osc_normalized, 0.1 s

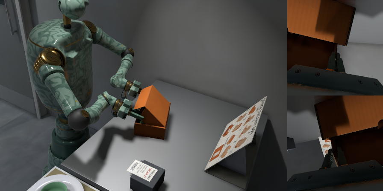R 491 -140 122, 95 -2 -31, 2 100 1, 16. L 494 84 118, 96 0 -29, -1 100 -1, 2. Base. Camera 675 -1262 980, -13 83 -54, 98 20 6

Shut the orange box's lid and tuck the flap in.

[-0.016, 0.002, 0.008, 0.000, 0.000, 0.000, 0.71, 0.000, 0.000, 0.000, 0.000, 0.000, 0.000, 1.00, 0.000, 0.000, 0.000]
